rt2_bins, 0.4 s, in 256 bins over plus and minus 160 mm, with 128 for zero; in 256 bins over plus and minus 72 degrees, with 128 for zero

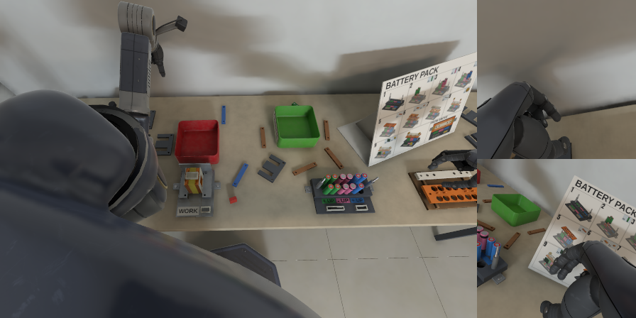R 614 -302 993, -8 33 -94, 55 80 23, 40, tips 15 19 125, 24 74 126, 6 74 125, -10 40 66, -21 39 60. L 452 591 1065, 0 1 -100, -53 -85 -1, 13, tips 14 -27 124, 15 -67 125, 6 -44 74, -10 -40 66, -21 -39 59. Base. Head 34 60. Camera 89 37 1526, 41 27 -87, 55 -83 0

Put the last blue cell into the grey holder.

0 128 128 128 128 128 128 150 128 128 128 128 128 128 128 128 128 128 128 128 128 128 128 79 185 113 127 128 133 220 128 128 128 128 128 128 128 128 128 128 128 128 128 128 128 128 128 128 128 128
